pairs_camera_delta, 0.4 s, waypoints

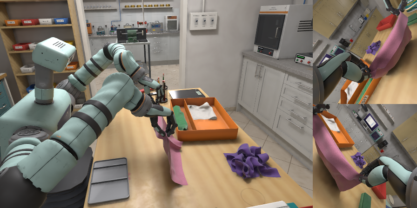R 27 88 618, 18 89 43, 94 -29 20, 0, tips 12 34 103, 17 45 104, 4 46 104. L -3 -7 829, 18 89 43, -95 5 30, 0, tips 13 -33 104, 18 -44 105, 3 -45 105. Base. Camera 1448, -3 -91 -41

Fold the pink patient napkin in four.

R: position x=+1 y=-31 z=-14 rotation rx=-0.1 ry=+0.0 rz=+0.0 thumb thumb_x=+1 thumb_y=+5 thumb_z=-2 index index_x=+0 index_y=-4 index_z=-2 middle middle_x=+0 middle_y=+0 middle_z=+0 | L: position x=+1 y=-30 z=-14 rotation rx=+0.0 ry=+0.0 rz=+0.0 thumb thumb_x=+1 thumb_y=-9 thumb_z=-3 index index_x=+0 index_y=+6 index_z=-2 middle middle_x=+0 middle_y=+2 middle_z=-1 | base forward=+0 left=+0 turn_left=+0.0
